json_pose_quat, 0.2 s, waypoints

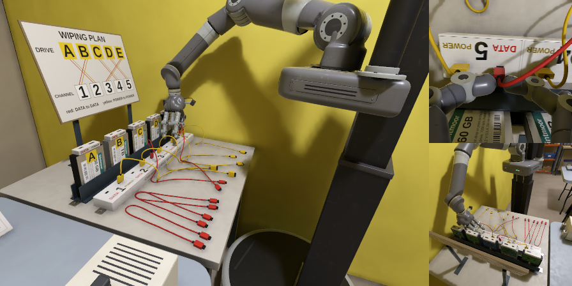R 678 22 81, -11 -4 -99, -34 94 0, 7, tips 0 -18 159, 30 95 176, 0 13 161, -30 95 176. Base. Camera -53 755 454, 52 -76 -39, -80 -59 8
{"arm": {"position": [0.678, 0.022, 0.081], "rotation": [0.060, 0.171, -0.983, 0.011], "gripper": 0.007, "thumb": [0.000, -0.018, 0.159], "index": [0.030, 0.095, 0.176], "middle": [0.000, 0.013, 0.161], "ring": [-0.030, 0.095, 0.176]}, "base": [0.000, 0.000, 0.000]}

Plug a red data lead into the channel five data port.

{"arm": {"rotation": [0.061, 0.171, -0.983, 0.011], "gripper": 0.000, "thumb": [0.000, -0.005, 0.151], "index": [0.030, 0.094, 0.176], "middle": [0.000, -0.007, 0.149], "ring": [-0.030, 0.095, 0.177]}}
